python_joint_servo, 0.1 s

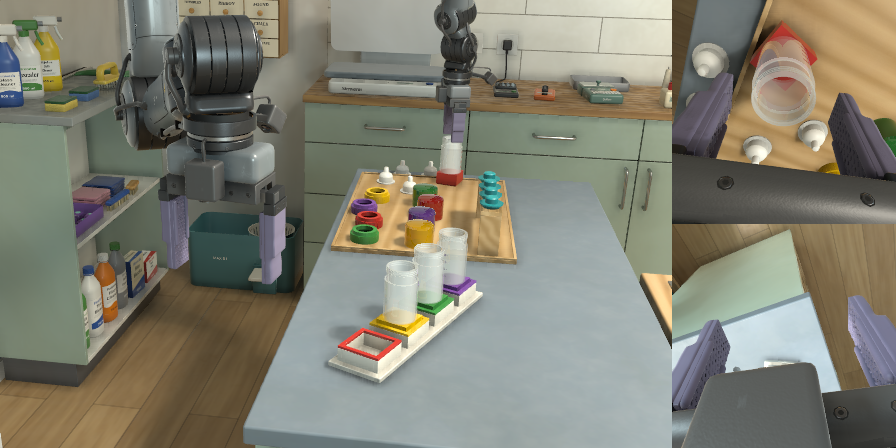R joints 1 1 30 114 0 -116 40, 369 -436 281, 0 0 -100, -94 -35 0, 94. L joints 21 88 -130 70 20 17 -39, -47 725 134, 0 0 -100, 70 -72 0, 74. Torso joints 719. Base. Camera 931 -964 605, -58 74 -35, 78 63 2
right.servo_j([0.022, 0.019, 0.517, 1.985, 0.008, -2.017, 0.693])
right.gripper.move(0.094)
left.servo_j([0.368, 1.542, -2.275, 1.230, 0.354, 0.295, -0.674])
left.gripper.move(0.074)
torso.move(0.719)
base.move(0.000, 0.000, 0.000)

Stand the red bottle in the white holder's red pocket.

right.servo_j([0.022, 0.018, 0.518, 1.984, 0.008, -2.016, 0.693])
left.servo_j([0.161, 1.425, -2.127, 1.102, 0.408, 0.287, -0.595])
